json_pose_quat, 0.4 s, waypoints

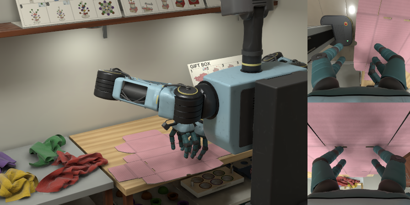R 423 -29 23, 3 42 -91, -100 9 0, 67, tips 18 -42 130, 19 41 131, -19 41 131, -19 -41 131. L 313 84 109, 0 0 -100, 100 0 0, 69, tips 19 43 131, 19 -43 131, -19 -42 131, -19 43 131. Base. Camera -972 952 827, 82 -47 -32, -51 -86 -3
{"right": {"position": [0.423, -0.029, 0.023], "rotation": [0.157, -0.660, 0.721, 0.145], "gripper": 0.067, "thumb": [0.018, -0.042, 0.130], "index": [0.019, 0.041, 0.131], "middle": [-0.019, 0.041, 0.131], "ring": [-0.019, -0.041, 0.131]}, "left": {"position": [0.313, 0.084, 0.109], "rotation": [0.000, -0.708, -0.706, -0.003], "gripper": 0.069, "thumb": [0.019, 0.043, 0.131], "index": [0.019, -0.043, 0.131], "middle": [-0.019, -0.042, 0.131], "ring": [-0.019, 0.043, 0.131]}, "base": [0.000, 0.000, 0.000]}

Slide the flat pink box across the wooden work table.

{"right": {"position": [0.418, -0.025, 0.018], "rotation": [0.145, -0.691, 0.690, 0.156], "gripper": 0.065, "thumb": [0.019, -0.040, 0.132], "index": [0.019, 0.041, 0.132]}, "left": {"gripper": 0.070, "thumb": [0.019, 0.044, 0.131], "middle": [-0.019, -0.043, 0.131]}}
